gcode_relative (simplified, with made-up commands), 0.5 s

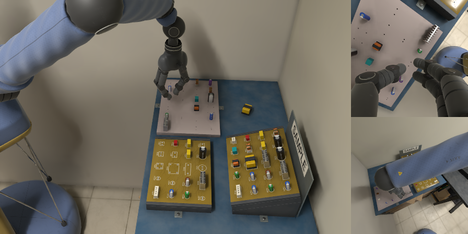R 579 -537 100, -5 -1 -100, -93 38 5, 13, tips 0 -18 177, 15 17 178, -15 17 178. Base. Camera -195 -1270 928, 55 50 -67, 68 -73 0

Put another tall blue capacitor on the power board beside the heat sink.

G91 G1 X71.6 Y80.8 Z-12.4 A-0.1 B-0.5 C-6.5 S13.6
